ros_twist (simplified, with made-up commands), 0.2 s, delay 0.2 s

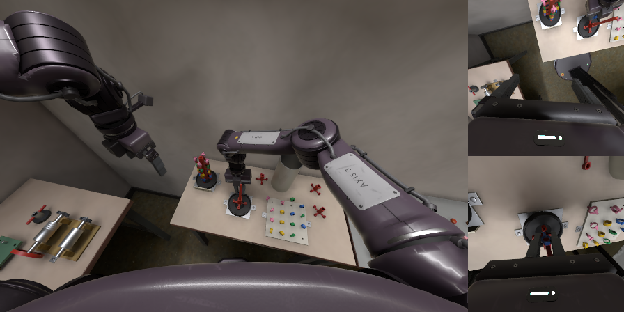R 456 -36 82, -29 -12 -95, -18 -97 17, 21. L 394 242 404, 0 0 -100, -50 -87 0, 110. Base. Camera 132 1 757, 62 -1 -78, -2 -100 0

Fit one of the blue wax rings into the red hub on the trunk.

right_twist: {linear: {x: -0.002, y: -0.003, z: 0.000}, angular: {x: 0.00, y: 0.00, z: 0.00}}
right_gripper: {position: 0.021}
left_twist: {linear: {x: 0.000, y: 0.000, z: 0.000}, angular: {x: 0.00, y: 0.00, z: 0.00}}
left_gripper: {position: 0.110}
cmd_vel: {linear: {x: 0.000, y: 0.000}, angular: {z: 0.00}}
